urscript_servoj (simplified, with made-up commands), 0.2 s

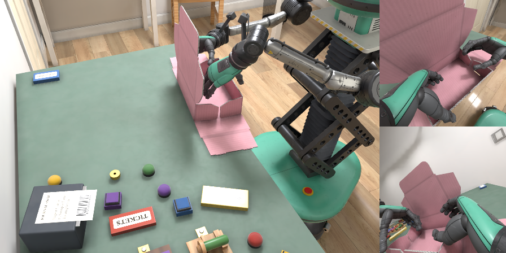R joints -3 11 -2 97 107 -33 -32, 504 -100 880, 33 92 -23, 90 -23 38, 48, tips 18 15 124, 21 78 126, 4 79 125, -13 78 122, -26 80 109. L joints 37 24 -34 98 49 -82 26, 488 45 876, -34 -27 -90, -90 36 23, 88, tips 15 5 125, 21 -98 126, 4 -98 126, -12 -99 122, -27 -99 105. Torso joints 275. Base. Camera 886 799 1482, -26 -69 -68, -93 36 0
right: servoj([-0.0508, 0.1844, -0.0343, 1.7011, 1.8601, -0.5825, -0.5628])
right: rq_move(127)
right: set_thumb([0.018, 0.015, 0.124])
right: set_index([0.021, 0.078, 0.126])
right: set_middle([0.004, 0.079, 0.125])
right: set_ring([-0.013, 0.078, 0.122])
right: set_little([-0.026, 0.080, 0.109])
left: servoj([0.6499, 0.4169, -0.5948, 1.7108, 0.8551, -1.4227, 0.4557])
left: rq_move(22)
left: set_thumb([0.015, 0.005, 0.125])
left: set_index([0.021, -0.098, 0.126])
left: set_middle([0.004, -0.098, 0.126])
left: set_ring([-0.012, -0.099, 0.122])
left: set_little([-0.027, -0.099, 0.105])
set_torso([0.275])
set_base([0.000, 0.000, 0.0000])

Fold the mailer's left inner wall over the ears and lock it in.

right: servoj([-0.0393, 0.1613, -0.0262, 1.6539, 1.8815, -0.6083, -0.6078])
right: rq_move(118)
right: set_thumb([0.005, 0.012, 0.123])
right: set_ring([-0.014, 0.074, 0.121])
right: set_little([-0.026, 0.079, 0.109])
left: servoj([0.6708, 0.4667, -0.5481, 1.7727, 0.9104, -1.4516, 0.4004])
left: rq_move(18)
left: set_thumb([0.015, 0.006, 0.124])
left: set_index([0.021, -0.099, 0.126])
left: set_middle([0.004, -0.099, 0.126])
